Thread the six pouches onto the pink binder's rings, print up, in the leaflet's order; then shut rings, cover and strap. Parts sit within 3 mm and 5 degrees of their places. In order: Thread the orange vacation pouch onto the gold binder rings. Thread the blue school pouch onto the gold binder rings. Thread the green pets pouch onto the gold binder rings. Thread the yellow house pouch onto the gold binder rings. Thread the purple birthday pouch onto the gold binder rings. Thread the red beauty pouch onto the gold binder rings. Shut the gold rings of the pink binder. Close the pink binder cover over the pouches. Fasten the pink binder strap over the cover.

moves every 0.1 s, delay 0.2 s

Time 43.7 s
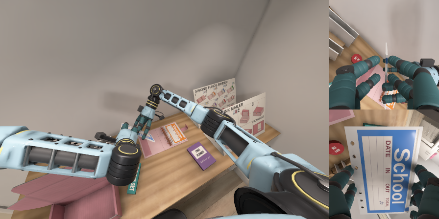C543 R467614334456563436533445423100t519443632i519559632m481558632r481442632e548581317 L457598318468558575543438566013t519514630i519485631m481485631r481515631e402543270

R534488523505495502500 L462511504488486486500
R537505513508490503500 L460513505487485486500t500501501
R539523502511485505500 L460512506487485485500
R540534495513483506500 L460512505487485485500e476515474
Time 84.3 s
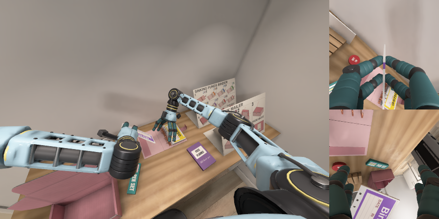C543 R494626340467573440561468428112t519434631i519566631m481566631r481434631e563584315 L457601323469555577546438563000t518507630i519493631m481493630r481507630e403545271

R462457506487519494500
R463459506487519494500
R468464505488516495500
R475472503491512497500
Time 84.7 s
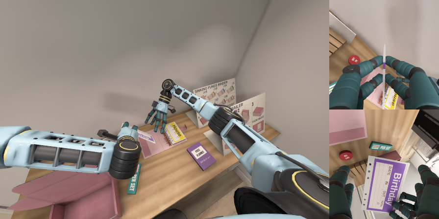C543 R481612342459566437542453423112t519434631i519566631m481566631r481434631e553579317 L457601323469555577546438563000t518507630i519493631m481493630r481507630e403545271

R485483501495507498500
hold
hold
hold
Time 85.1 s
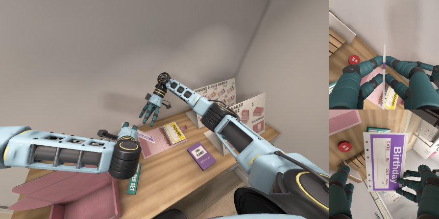C543 R475604344454562436532445423112t519434631i519566631m481566631r481434631e548576318 L457601323469555577546438563000t518507630i519493631m481493630r481507630e403545271

hold
Lt500489495i500519490m500517490r500483491
R500499498
L499500499
hold
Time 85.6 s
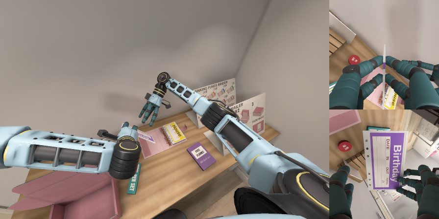C543 R475604344454562436532445423112t519434631i519566631m481566631r481434631e548576318 L457601323469555577546438563000t518507630i519493631m481493630r481507630e403545271

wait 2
R498503495500501500500
R495507490
R491514482
R487518476499501499500
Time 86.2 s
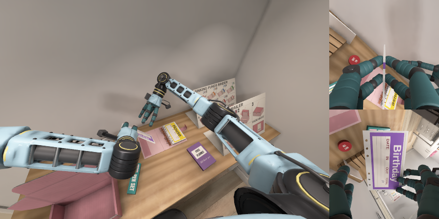C543 R474605343454562437531445423112t519434631i519566631m481566631r481434631e548576318 L457601323469555577546438563000t518507630i519493631m481493630r481507630e403545271

R486519475
R487517478
R490514482
R492511486
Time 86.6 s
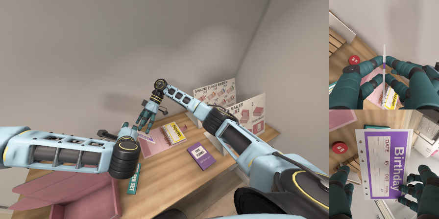C543 R470611336454562437530444423112t519434631i519566631m481566631r481434631e550581316 L457601323469555577546438563000t518507630i519493631m481493630r481507630e403545271

R494509489
R496506492
hold
R499501497
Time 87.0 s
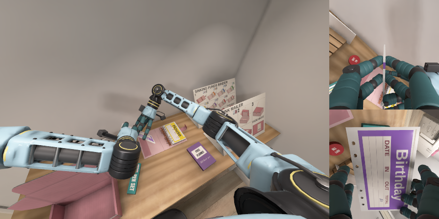C543 R467615332454562437530444423112t519434631i519566631m481566631r481434631e550584315 L457601323469555577546438563000t518507630i519493631m481493630r481507630e403545271

hold
Rt500506500i500494500m500494500r500506500
Rt500508501i500495501m500495501r500505501
Rt500505502i500491503m500491503r500509503
Rt500503499i500497499m500496499r500503499
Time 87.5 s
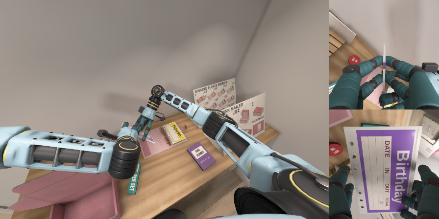C543 R467615332454562437530444423110t519437632i519563632m481563631r481437632e550584315 L457601323469555577546438563000t518507630i519493631m481493630r481507630e403545271

Rt500497499i500500499m500498499r500500499
Rt500502500i500497501m500496501r500504501
Rt500508503i500487504m500488504r500513504
Rt500514503i500479504m500479504r500521504 L500499498500500501500
